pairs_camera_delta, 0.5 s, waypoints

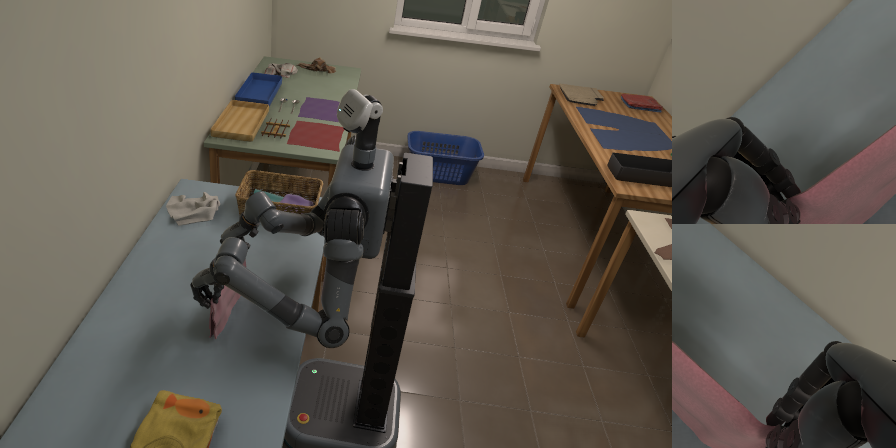R -327 110 1789, 6 82 57, -99 -2 14, 0, tips 16 36 124, 24 51 125, 6 51 125, -13 48 121. L -367 221 1618, 5 83 56, 97 10 -24, 0, tips 16 -38 123, 24 -54 125, 6 -54 125, -13 -48 121. Base. Camera 2098, 9 -82 -57

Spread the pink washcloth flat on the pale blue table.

R: position x=-35 y=+30 z=+20 rotation rx=-1.2 ry=-0.2 rz=-4.5 thumb thumb_x=+4 thumb_y=+31 thumb_z=-15 index index_x=-2 index_y=-19 index_z=-9 middle middle_x=+0 middle_y=-9 middle_z=-5 ring ring_x=+0 ring_y=+0 ring_z=+0 | L: position x=-26 y=+32 z=+22 rotation rx=-0.6 ry=+0.0 rz=-4.1 thumb thumb_x=+6 thumb_y=-30 thumb_z=-14 index index_x=-2 index_y=+19 index_z=-9 middle middle_x=+0 middle_y=+10 middle_z=-5 ring ring_x=+0 ring_y=+0 ring_z=+0 | base forward=+0 left=+0 turn_left=+0.0
